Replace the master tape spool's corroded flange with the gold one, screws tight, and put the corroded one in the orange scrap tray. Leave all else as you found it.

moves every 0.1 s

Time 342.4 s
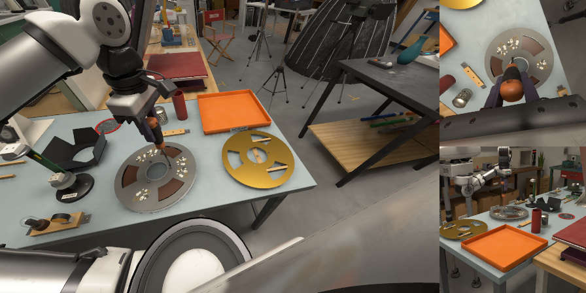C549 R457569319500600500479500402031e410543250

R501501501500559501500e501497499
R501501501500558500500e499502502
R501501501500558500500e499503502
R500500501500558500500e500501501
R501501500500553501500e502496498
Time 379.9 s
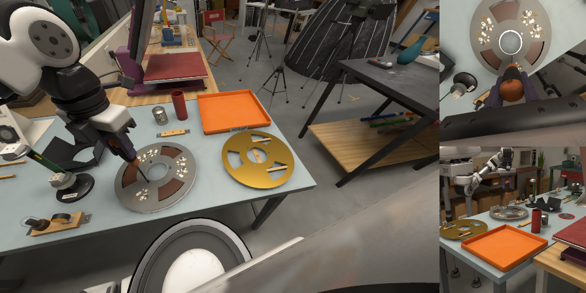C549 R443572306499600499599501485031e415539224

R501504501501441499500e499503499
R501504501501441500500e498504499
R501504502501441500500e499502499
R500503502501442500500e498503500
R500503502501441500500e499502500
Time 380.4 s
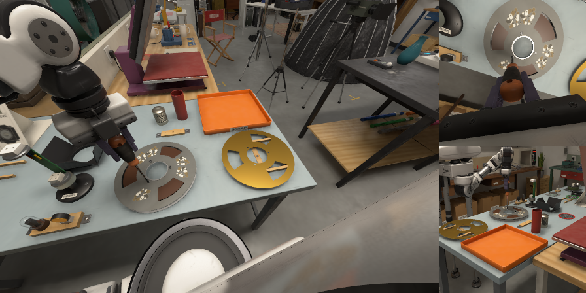C549 R443572306500600499564501577031e415539225

R500503502501441500500e498503500
R500503502501441501500e499502500
R500503502501442501500e499501500
R500503502500445501500e499501500
R499503501500464500500
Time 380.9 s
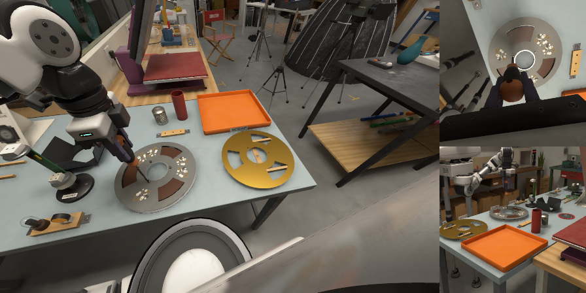C549 R444572306500600500477501597031e415539225

R499503501500485500500
hold
hold
R500497500500507501500
R500492500500516501500
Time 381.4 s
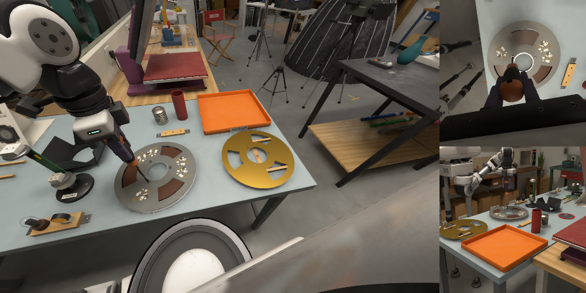C549 R443571306501600499459501591031e415539225

R500492500500533501500
R500497499500548500500e492513507
R500500499500557500500e496507502
R500500498500558500500e500501499
R500500499500558500500e501498498
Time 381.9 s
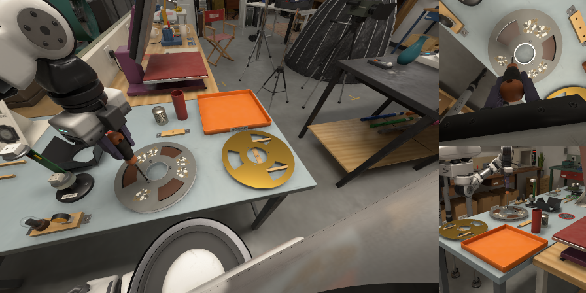C549 R443569306500600500537500593031e413543228

R499500499500558500500e503496496
R499500499500558501500e501499498
R499500499500558501500e501499499
R499500500500558500500e499502501
R499500500500558500500e500501500
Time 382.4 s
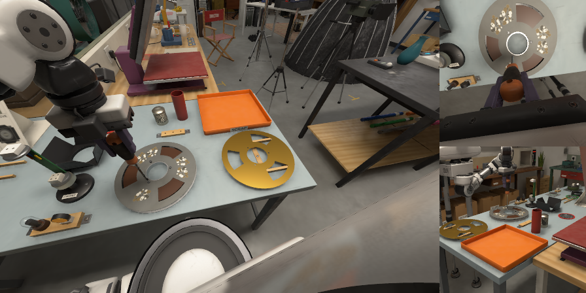C549 R443570306500600500599500516031e413542227

R499500501500558500500e499502501
R499499501500558501500e500500501
R499499501499558501500e501497500
R499500500499558500500e500499500
R499500500499558500500e501498499
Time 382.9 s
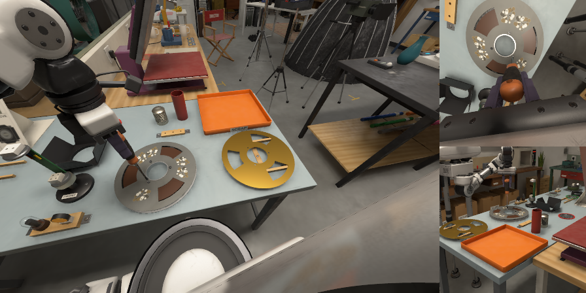C549 R442570306500600500565500424031e413542227

R499500501500558500500e499502501
R500500501500558500500e500500501
R501500502500559500500e499501502
R500500501500558501500e500500501
R500500501500558501500e501498500
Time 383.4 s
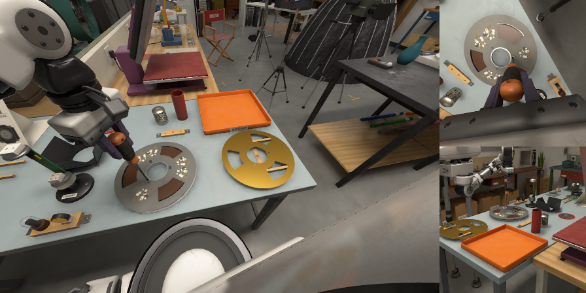C549 R442570307500600500468500405031e413543228

R501500501500558500500e500499500
R501500501499558500500e501497500
R501501500500558500500e498504504
R501501500500554501500e498503502
R501505500500529500500e501499498
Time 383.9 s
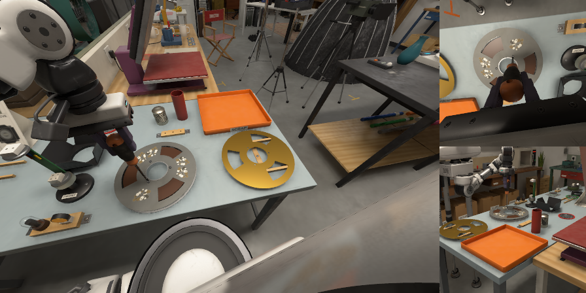C549 R443570307500600500403500476031e412544228

R500508500500499500500e505493493
R499507500500470500500e509487489
R499503500500452500500e506490493
R499503500500443500500e504495496
R499502499500441500500e501500498
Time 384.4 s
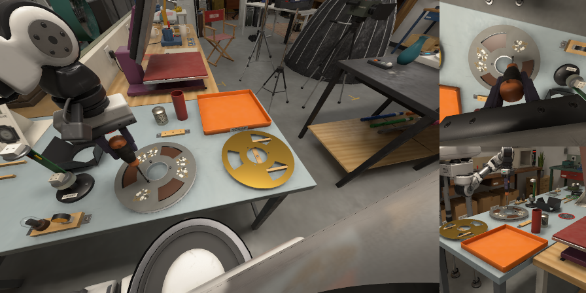C549 R442572307500600500419500441031e415539225

R499502499500441499500e499503499
R500502499500441499500e499502499
R500502499500441499500e500500498
R501502499501441499500e500502499
R501502499501441499500e500502499
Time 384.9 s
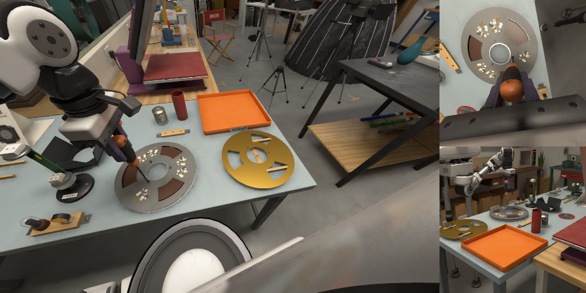C549 R442572306499600500509500400031e415539224

R501502500501441499500e498504500
R501502500501441499500e498504500
R501502500501441499500e500501498
R501502500501441499500e500502498
R501502501501441499500e499502499
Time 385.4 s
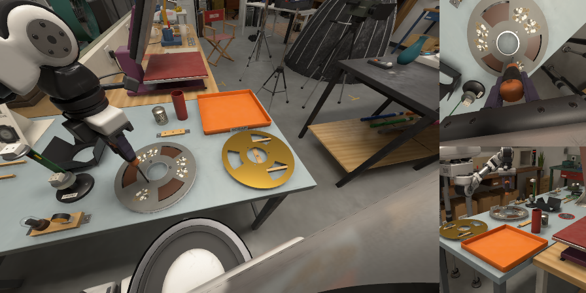C549 R443572306499600499590500456031e416539224

R501502501501441499500e497505501
R501502501501441500500e499502500
R501502501501441500500e498503500
R501502501501441500500e499502500
R501502502501441500500e498503501
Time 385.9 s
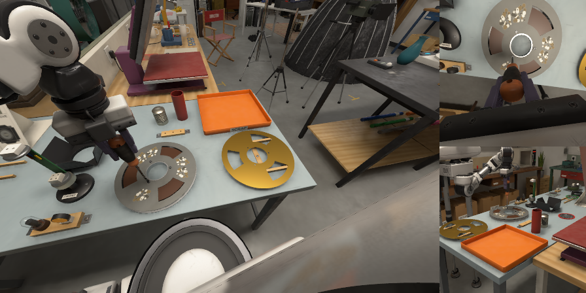C549 R443572306500600499584501555031e415539225

R501502502501441500500e499502500
R500501502501441500500e500500500
R500501502501441500500e499502500
R500501502501441500500e498504502
R500501502501445500500e497505502
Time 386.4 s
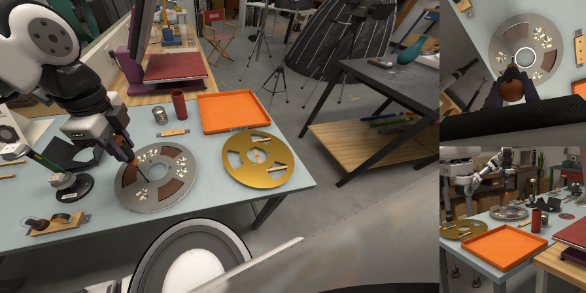C549 R443571306500600499496501600031e415539225

R499501501501464500500e498503502
hold
hold
hold
R500496500500506501500
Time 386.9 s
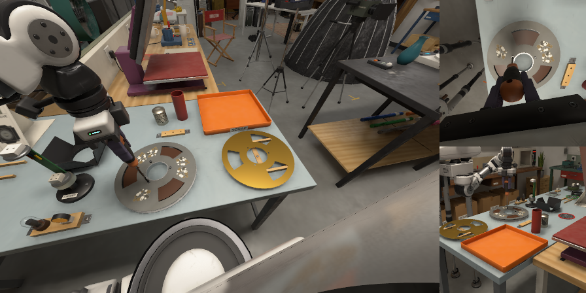C549 R443572306501600500456501590031e414540226

R500492500500516501500
R500493500500533501500e494509508
R500497499500548500500e497506504
R500500499500556500500e501499498
R500500499500558500500e500500499
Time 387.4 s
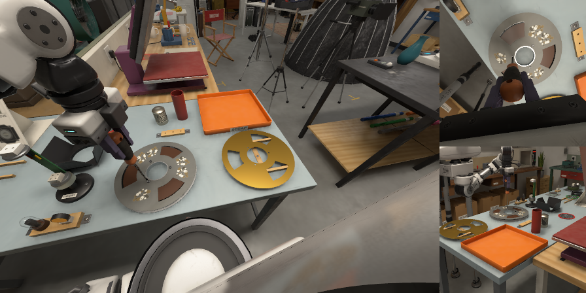C549 R443569306500600500517500599031e413542227

R499500499500558500500e500501499
R499500499500558500500e500502500
R499499499500558501500e500500499
R499499499500558501500e501499499
R499500500500558501500e500500500
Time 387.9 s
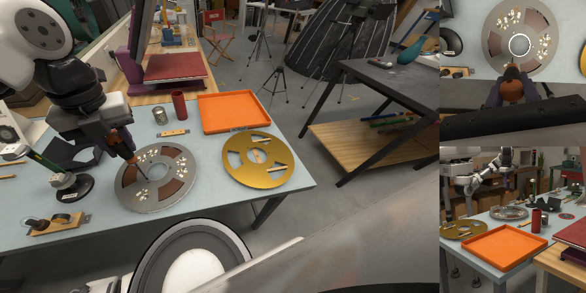C549 R443569306500600500593500536031e413543227

R499500500499558500500e501499499
R499500500499559500500e502496498
R499500500500558500500e500501500
R499500501500558500500e499501500
R499500501500558500500e499502501
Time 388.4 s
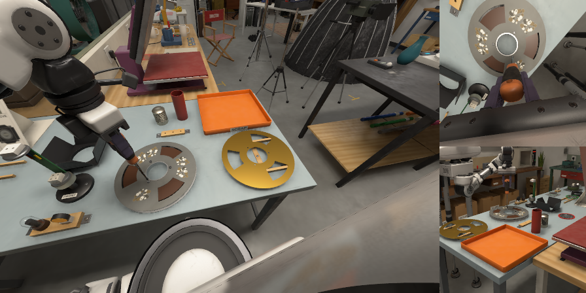C549 R443569306500600500579500439031e413543227

R499500501500558501500e500500501
R500500501500558501500e501498500
R500499501500559500500e501498501
R500499501499559500500e498502503
R500500501500558500500e498503503
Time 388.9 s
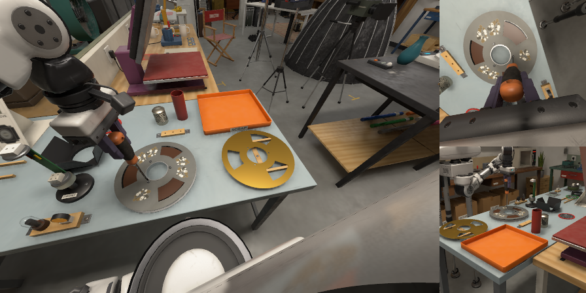C549 R442569306500600500498500400031e413543227

R501501501500558501500e499501502
R501501501500558501500e500499501
R501500501499558501500e501497500
R501500501499558500500e501498500
R501501500500553500500e498504503
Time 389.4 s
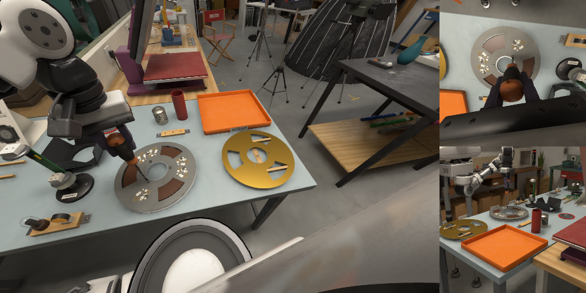C549 R443570307500600500409500459031e413542228

R500505500500529500500
R500508500500499500500
R500506500500470500500e510484488
R500503500500452500500e512481487
R499503500500443500500e505493493
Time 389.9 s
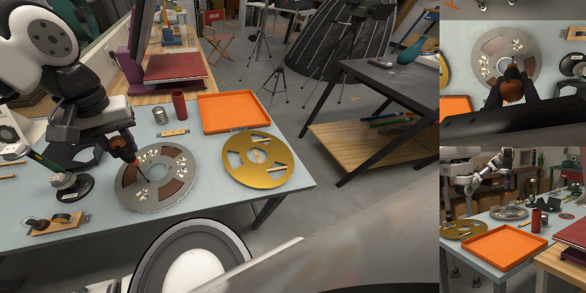C549 R443572307500600500409500458031e415540225

R499502499500442499500e501500498
R499502499500441499500e500501498
R500502499501441499500e499503499
R500502499500441499500e499502499
R500502500500441499500e500501498
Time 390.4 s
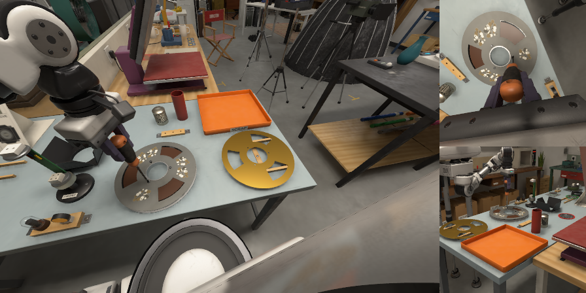C549 R442572306499600500498500400031e415539225

R501502499501441499500e499503499
R501502499501441499500e500502498
R501502500501442499500e499503499
R501502500501441499500e499503500
R501502500501441499500e498504500
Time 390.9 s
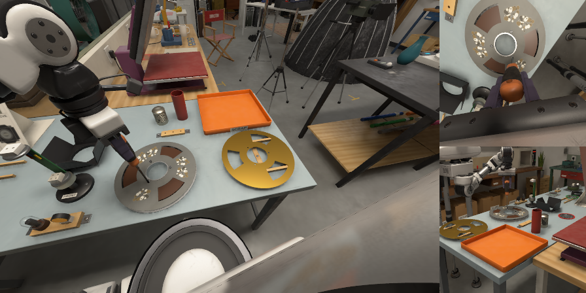C549 R442571306499600499579500438031e415539224

R501502500501441499500e499502499
R501502501501441500500e500501499
R502502501501441500500e499503501
R501502501501441500500e499502500
R501502501501442500500e498502500
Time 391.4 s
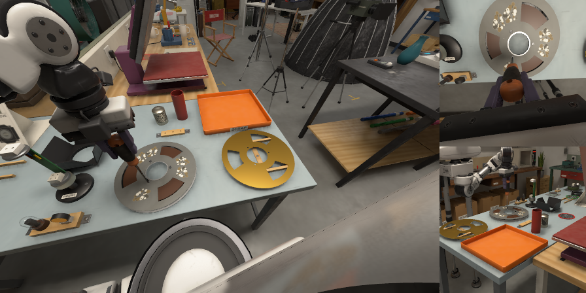C549 R443571305500600499589501546031e415539225

R501502502501442500500e499501500
R501502502501441500500e498503502
R500501502501441500500e499502500
R500501502501441500500e499502501
R500501502501441500500e500501500
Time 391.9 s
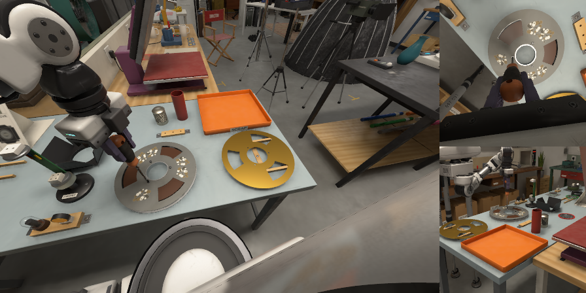C549 R444571306500600499507501600031e415539225

R500501502501445500500e500501501
R499501501501464500500e499502500
R499501501500485500500
hold
hold
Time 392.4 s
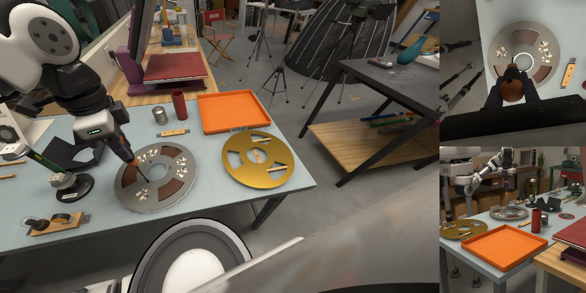C549 R443571306501600499456501590031e415539226

R500496500501507501500
R500492499501516501500
R500493499500533500500e494509507
R500497499499548500500e497504504
R500499500500556500500e498503502
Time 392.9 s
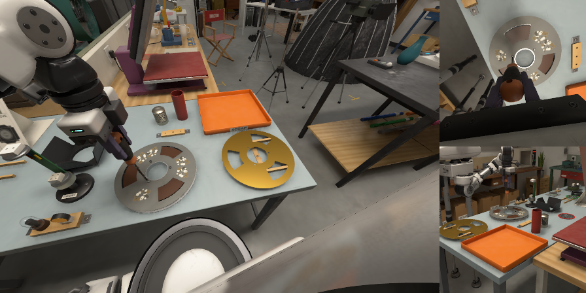C549 R444569306500600499497501600031e413542227

R499499499500557501500e500501499
R499500499500558501500e499502500
R499500499500558500500e500501499
R500500499500558500500e501499498
R499500499500558500500e500501499
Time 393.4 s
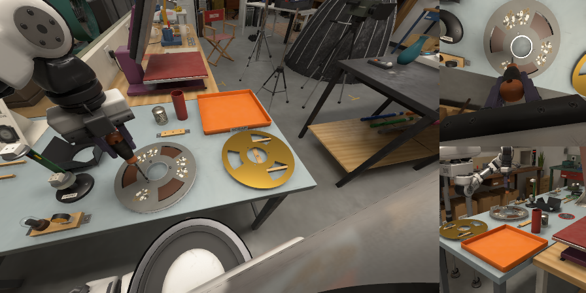C549 R443569306500600500578500563031e413542227

R499500500500558501500e501499499
R499500500500558500500e502497498
R499500500499559500500e500499500
R499500501500559500500e500500501
R499500501500558501500e499502501
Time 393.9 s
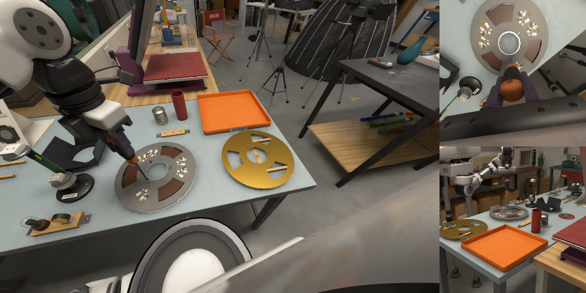C549 R443569306500600500590500456031e413542227

R499499501500558501500e500500500
R500499501500558500500e501498500
R499500501499558500500e500499500
R500500501499558500500e500499500
R500500501500558500500e499502502
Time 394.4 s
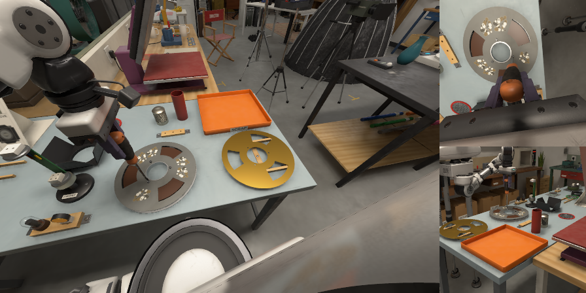C549 R442569306500600500519500402031e413542227

R500500501500558500500e498504503
R500500501500558501500e498503503
R501500501500558501500e500498501
R501500501500559501500e500498500
R501501500499559500500e498502502
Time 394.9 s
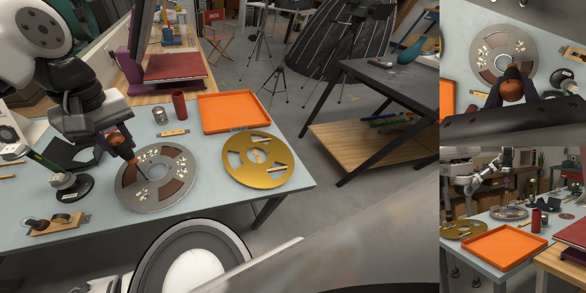C549 R443569307500600500419500441031e412543228

R501502500499553500500e498503502
R501505500500528500500
R500507500500499500500e504495493
R499506500500470500500e509487488
R499503500500452500500e509486490
